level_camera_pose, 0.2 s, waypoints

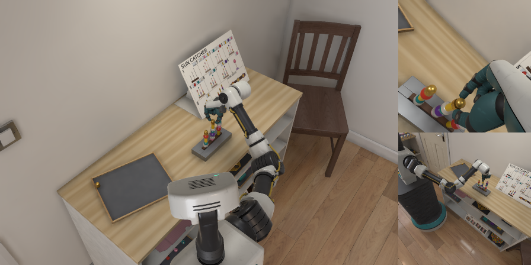R 64 1098 1139, 0 100 0, -86 1 51, 10, tips 15 29 124, 16 63 125, 7 44 70, -9 40 63, -21 40 56. Base. Camera 2063, 0 72 70, 100 0 0
R516775535500600500414501551010t500500500i500500500m500500500r500500500l500500500 B500500500

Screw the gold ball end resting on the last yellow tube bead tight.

R516775535500600500414501551005t487505500i512496500m500500499
